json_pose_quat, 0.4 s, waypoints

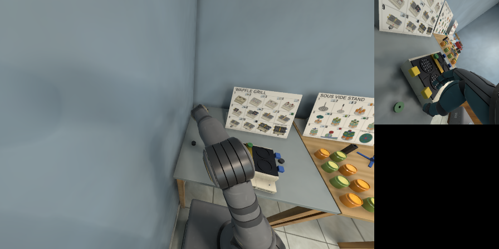R 436 105 154, -16 -2 -99, 11 -99 1, 44, tips 12 11 104, 20 68 106, 6 68 105. Base. Camera 18 177 694, 69 15 -71, 21 -98 0
{"arm": {"position": [0.436, 0.105, 0.154], "rotation": [0.007, 0.996, 0.052, -0.078], "gripper": 0.044, "thumb": [0.012, 0.011, 0.104], "index": [0.020, 0.068, 0.106], "middle": [0.006, 0.068, 0.105]}, "base": [0.000, 0.000, 0.000]}

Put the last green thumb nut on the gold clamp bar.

{"arm": {"position": [0.429, 0.124, 0.050], "rotation": [0.024, 0.969, 0.225, -0.100], "thumb": [0.013, 0.011, 0.105], "index": [0.020, 0.067, 0.106]}}
